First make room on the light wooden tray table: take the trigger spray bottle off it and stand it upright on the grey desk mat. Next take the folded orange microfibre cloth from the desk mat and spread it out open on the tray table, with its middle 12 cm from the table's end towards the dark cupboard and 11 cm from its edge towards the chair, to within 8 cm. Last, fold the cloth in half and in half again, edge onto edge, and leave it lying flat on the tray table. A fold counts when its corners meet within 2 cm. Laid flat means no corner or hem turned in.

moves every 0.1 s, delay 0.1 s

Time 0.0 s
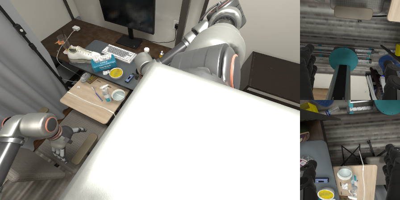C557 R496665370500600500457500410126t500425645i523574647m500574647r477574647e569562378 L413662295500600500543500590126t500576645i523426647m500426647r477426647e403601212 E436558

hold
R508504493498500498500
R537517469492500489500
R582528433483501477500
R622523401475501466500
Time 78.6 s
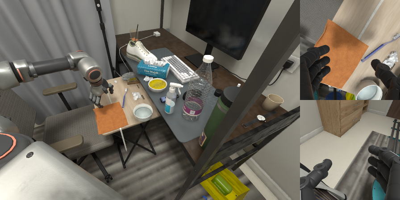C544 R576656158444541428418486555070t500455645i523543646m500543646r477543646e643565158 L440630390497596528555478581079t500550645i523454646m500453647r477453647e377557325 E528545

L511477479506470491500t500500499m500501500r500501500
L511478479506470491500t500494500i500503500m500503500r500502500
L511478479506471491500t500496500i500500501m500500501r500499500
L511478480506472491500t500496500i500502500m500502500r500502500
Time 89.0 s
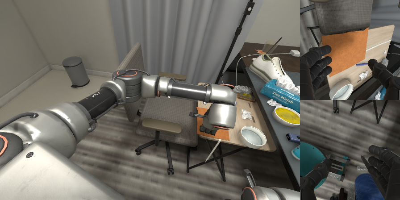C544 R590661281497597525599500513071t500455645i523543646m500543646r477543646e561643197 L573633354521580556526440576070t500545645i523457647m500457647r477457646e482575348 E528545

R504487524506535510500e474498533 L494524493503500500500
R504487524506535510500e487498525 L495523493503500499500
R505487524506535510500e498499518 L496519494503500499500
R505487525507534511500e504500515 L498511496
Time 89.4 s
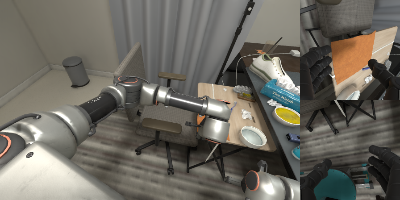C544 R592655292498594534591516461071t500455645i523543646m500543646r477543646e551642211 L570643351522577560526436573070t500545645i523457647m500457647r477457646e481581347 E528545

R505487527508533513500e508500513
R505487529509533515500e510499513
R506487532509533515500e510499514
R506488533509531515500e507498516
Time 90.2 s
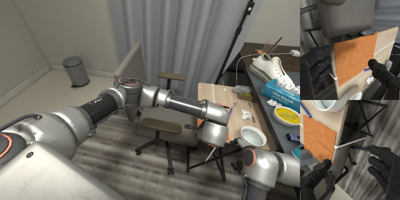C544 R598645321502582557514556418071t500455645i523543646m500543646r477543646e557641225 L570645351522576561526436572070t500545645i523457647m500457647r477457646e481582346 E528545

R509501544507510506500e515495521
R508501536505507504500e510495518
R506501525504505503500e509496511
R503500513e507498504
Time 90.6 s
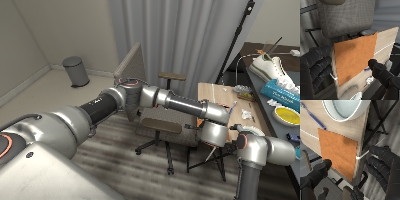C544 R601645339504578563497563423071t500455645i523543646m500543646r477543646e563638235 L570645351522577561526436572070t500545645i523457647m500457647r477457646e481582346 E528545

R501500504501501500500e503500500
hold
hold
R500509502 L500509501
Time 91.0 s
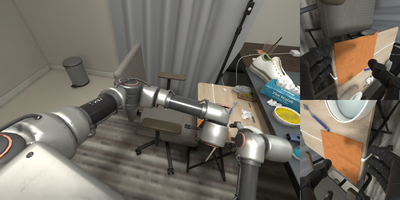C544 R602645341504577564495564424071t500455645i523543646m500543646r477543646e565638236 L570645351522577561526436572070t500545645i523457647m500457647r477457646e482582346 E528545

R501518504e493500499 L501518502
R502524506e492500499 L501524503
R502525506e496501498 L501526503e504505496
R502526506e500501497 L500526504e506500497
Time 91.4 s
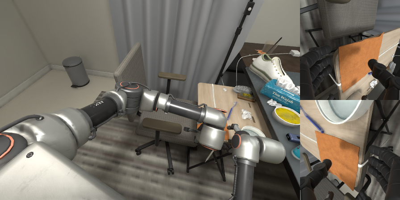C544 R602653343504577564495564424071t500455645i523543646m500543646r477543646e563638236 L570653352521577561525436572070t500545645i523457647m500457647r477457646e482586345 E528545

R502525506e501501498 L500525504e505503496
R502521505 L501521503
R501517504 L501516502
R500513503 L500512501
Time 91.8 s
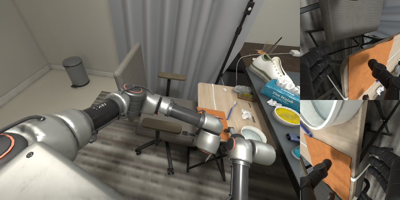C544 R603663345504577564495564424071t500455645i523543646m500543646r477543646e563638235 L570663353522576561525436572070t500545645i523457647m500457647r477457646e484587343 E528545

R500509501t500502500i500498500m500498500r500498500 L500509501t500498500i500502500m500502500r500503500e503499499
Rt500504500 L500504500t500497500r500502500e504496500
R500501498t500502500 L500500499t500498500r500502500
R499500498 L499500498
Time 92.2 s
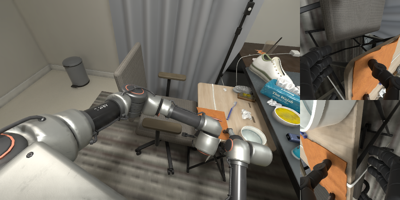C544 R603666346504576565495565424070t500455645i523542646m500542646r477542646e563638235 L571666353522576561525435572068t500544645i523458647m500458647r477458646e485588342 E528545

R499499498t500505500i500498500m500498500r500498500 L499499498t500495500i500502500m500502500r500503500
R499499498i500495500m500495500r500495500 L500498498i500505500m500505500r500505500
R499498498t500505500i500495500m500495500r500495500 L500498498t500495500r500505500
R499498498t500505500i500495500m500495500r500495500 L500499497t500495500i500505500m500505500r500505500
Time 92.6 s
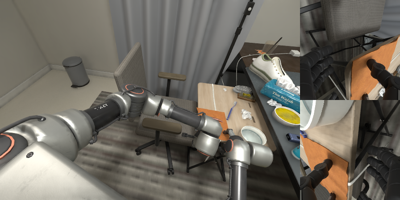C544 R602666345504576564495564424065t500457645i523539647m500539647r477539647e562639234 L570665352522576561526435572063t500541645i523461647m500461647r477461646e485587342 E528545

R499498498t500505500i500495500m500495500r500495500 L500499498t500495500i500505500m500505500r500505500
R499498498t500505500i500495500m500495500r500495500 L500498498t500495500i500505500m500505500r500505500
R499498498t500507500i500495500m500495500r500495500 L500498498t500495500i500505500m500505500r500505500
Rt500505500i500495500m500495500r500495500 L499498498t500495500i500505500m500505500r500505500
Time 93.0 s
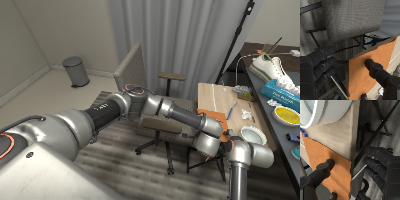C544 R602665344504577564495564424055t500462645i523534647m500534647r477534647e561639233 L570665351522576561526436572053t500537645i523466647m500466647r477467647e485587342 E528545

R499499498t500507500i500495500m500495500r500495500 L499498498t500495500i500505500m500505500r500505500
R499498498t500505500i500495500m500495500r500495500 L500498498t500495500i500505500m500505500r500505500
R499498498t500505500i500495500m500495500r500495500 L500499498t500495500i500505500m500505500r500504500
Rt500505500 L500499498t500495500r500503500
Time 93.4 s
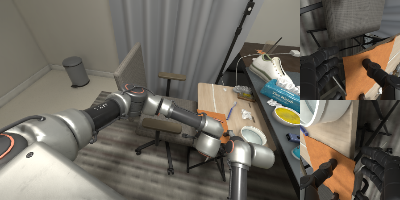C544 R602664343504577564495564424044t500467645i523528647m500528647r477528647e561639233 L570664350522576561526436572043t500532645i523472647m500472647r477472647e485587343 E528545

Rt500501500i500499500m500499500r500499500 Lt500497500i500501500m500502500r500501500
Rt500505499i500498500m500498500r500498500 Lt500494498i500503499m500503499r500503499
Rt500503500i500499500m500499500r500499500 Lt500498500i500501500m500501500r500501500
R500500500t500503499 Lt500495499i500502500m500502500r500502500
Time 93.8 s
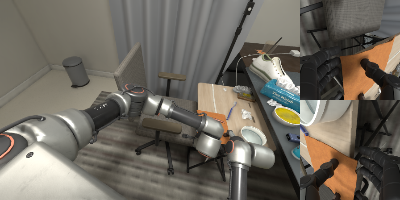C544 R602664343504576564495564424039t500469645i523526647m500526647r477526647e561639233 L570664350522576561525436572036t500529645i523475646m500475646r477475646e485587343 E528545

R500498499t500502500i500498500m500498500r500498500 L501499502t500496500i500502500r500502500
R500495499t500505500i500495500m500495500r500495500 L501497503t500497500i500501500r500501500
R500494499t500505500 L501495501t500499500i500502500m500502500r500501500
R500495499t500505500i500495500m500495500r500495500 L500494499t500496500i500505500m500505500r500504500
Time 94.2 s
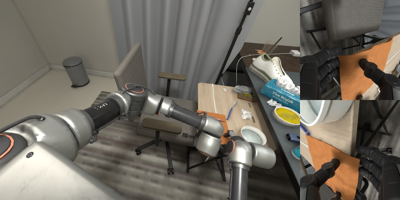C544 R601662343504577564495564424033t500472645i523523647m500523647r477523647e561639233 L570663351522577561526436572032t500526645i523476646m500476647r477476646e485586343 E528545

R499496498t500505500i500496500m500496500r500496500 L500494499t500496500
R499496498t500505500i500495500m500495500r500495500e503501498 L500496498500500501500t500496500i500505500m500505500r500504500
R499497499t500505500 L500497497t500496500i500505500m500505500r500504500
R500498499t500505500i500495500m500495500r500495500 L500497497t500496500i500505500m500505500r500504500
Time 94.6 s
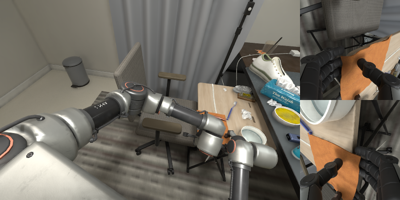C544 R601660342504577564495564424022t500478645i523518647m500517647r477517647e561639232 L570660350521577561526436572023t500522645i523481646m500481647r477480646e485585343 E528545

R500498499t500505500 L499498497t500496500i500505500m500505500r500504500
R499498498t500505500i500500499m500495500r500495500 L499498497t500496500i500505500m500505500r500504500
R499498498t500505500i500501500r500496500 L500498497t500496500i500505500m500505500r500504500
R499498498t500505500m500495500r500495500 L500498498t500496500i500505500m500505500r500504500
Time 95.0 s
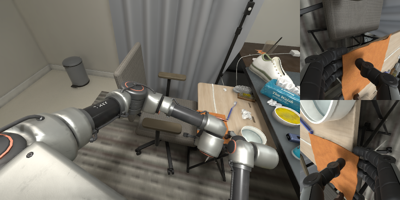C544 R601659341504577564495564424012t500483645i523515646m500513647r477513647e561639232 L570659349521577561526436572014t500518645i523487647m500487647r477485646e485585343 E528545

R499498498t500505500m500495500r500495500 L500498498t500496500i500505500m500505500r500504500
Rt500505500m500495500r500495500 L499498498t500496500i500505500m500505500r500504500
R500499499t500505500m500495500r500495500 Lt500496500i500505500m500505500r500504500
Rt500505500m500495500r500495500 Lt500496500i500505500m500505500r500504500
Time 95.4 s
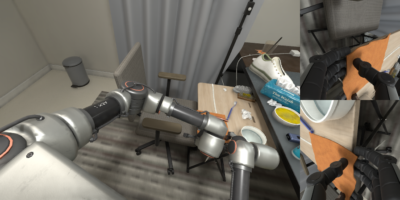C544 R601659341504577564495564424002t500488645i523517647m500507647r477507647e560639232 L570658348521577561526436572004t500514645i523492647m500493647r477489646e486585343 E528545

Rt500505500m500495500r500495500 Lt500496500i500505500m500506500r500504500
Rt500506500m500493500r500495500 Lt500496500i500505500m500506500r500505500
Rt500507499m500493499 Lt500495500i500504500r500505500
Rt500505497i500497499m500495497r500498499 Lt500494500r500505500
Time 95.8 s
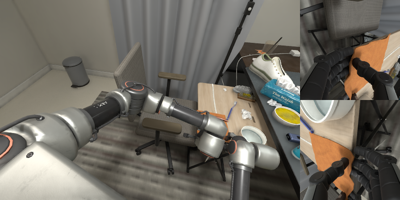C544 R601659340504577564495564424000t500489647i523517647m500507649r477502647e560639232 L570658348521577561526436572000t500513646i523498647m500495648r477494647e485585344 E528545

Rt500510496i500494499m500492496r500497498 Lt500498499m500504498r500505500
Rt500513494i500493498m500490495r500495498 Lt500495498i500502500m500506498r500501500
Lt500492497i500503499m500508497r500502499
Rm500489496 Lt500488495i500504498m500509496r500502498
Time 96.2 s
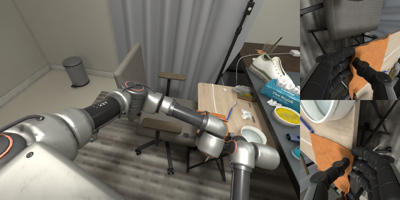C544 R601659340504577564495564424000t500491646i523511646m500508649r477498645e561639232 L570659348521577561526436572000t500512646i523500647m500495649r477498647e485585343 E528545

Lt500488495i500504498
Lr500502499
Lm500510496
hold
R499498494 L499499494
R496495486 L497497485500501499500
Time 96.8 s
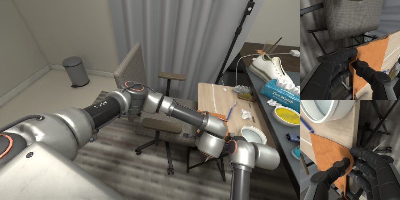C544 R601659340504577564495564424000t500492646i523510645m500508649r477497645e561639232 L570659348521577561526436572000t500511646i523504645m500494649r477500645e485585343 E528545

R495492481 L495494479
R495490480499500500500 L494491479
R498485490497500501500e502500501 L497487488497500501500
R501480505493500502500e516495520 L501481502493499502500
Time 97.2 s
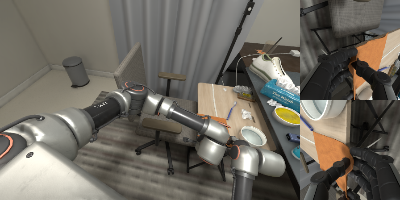C544 R599655333504577564495564423000t500492646i523510645m500508649r477496645e558640227 L568656340522576560526436572000t500511646i523504645m500494649r477500645e486585343 E528545

R504477518490500502500e524490537 L504478516490499502500
R506477525488500502500e524483547 L506476525489500502500
R507479530488500503500e519477553 L507478530488501503500
R508482532487500503500e514471555 L508481533487500503500
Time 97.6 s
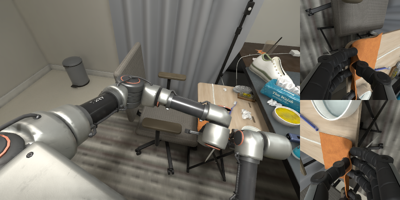C544 R600646339502585553493553416000t500492646i523510645m500508649r477496645e566636240 L569647344520584550527446580000t500510646i523504645m500494649r477500645e483579347 E528545

R509489534486500503500e511467554 L508489534486500503500
R508496536486500503500e510463551 L508496536486500503500
R507504533487500503500e509465543 L507504534487500503500
R507509528489500503500e509468534 L507510529489500502500
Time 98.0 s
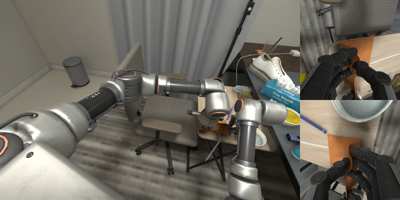C544 R603642353498594535491535407000t500492646i523510645m500509649r477497645e571622264 L573642359515594531530465589000t500510646i523504645m500494649r477500645e482576349 E528545

R506512522492500502500e507473526 L506512523492500501500
R505512518494500501500e506476520 L504512519494500501500
R503509512496500500500e504484513 L502510512496500501500
R501504506 L501505505
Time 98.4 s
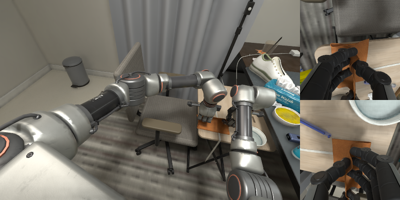C544 R606646363494598521491520403000t500492646i523510645m500509649r477497645e574609276 L575647370513598518530479593000t500510646i523504645m500494649r477500645e486578346 E528545

hold
hold
hold
R500501501 L500501501
